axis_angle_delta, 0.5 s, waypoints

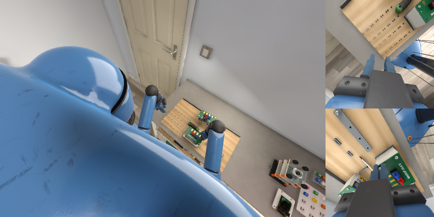R 415 -50 97, 0 0 -100, -90 44 0, 8. L 377 293 155, 20 -26 -95, -78 -62 0, 30. Base. Camera 79 43 874, 36 32 -88, 66 -75 0

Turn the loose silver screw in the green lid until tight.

right position: 0.0 0.0 0.1; rotation: 0.00 0.00 -1.00 23.8; gripper: 2.3
left position: 0.0 0.0 0.0
base: 0.0 0.0 0.0
